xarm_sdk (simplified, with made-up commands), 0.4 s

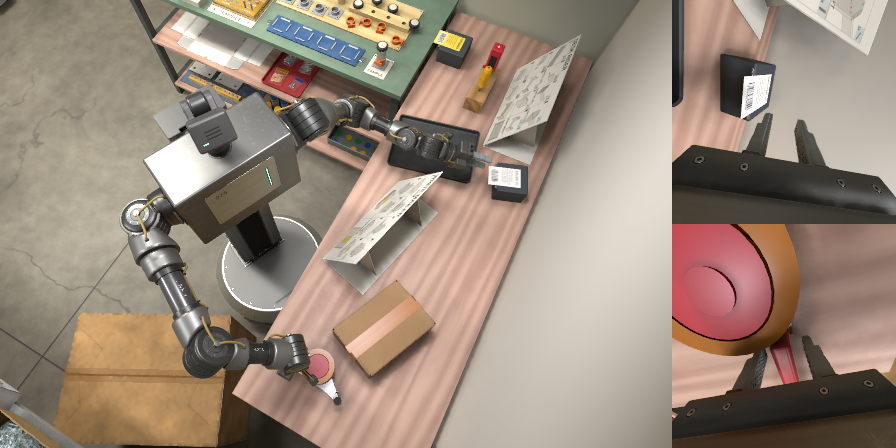R 518 -171 802, -16 -7 -98, 41 -91 0, 50. L 400 756 939, 69 67 -27, 19 18 96, 32. Base. Camera 753 -124 2342, -32 22 -92, 60 80 -2
right.set_servo_cartesian([517.8, -170.9, 802.1, -179.9, 10.2, 24.3])
right.set_gripper_position(385)
left.set_servo_cartesian([399.7, 756.1, 939.1, 105.4, -0.1, 133.9])
left.set_gripper_position(247)
base.move(0.0, 0.0, 0.0)

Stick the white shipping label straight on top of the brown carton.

right.set_servo_cartesian([519.9, -166.6, 864.1, -178.6, 8.6, 22.3])
right.set_gripper_position(386)
left.set_servo_cartesian([397.7, 768.5, 896.5, 109.6, -0.2, 125.6])
left.set_gripper_position(224)
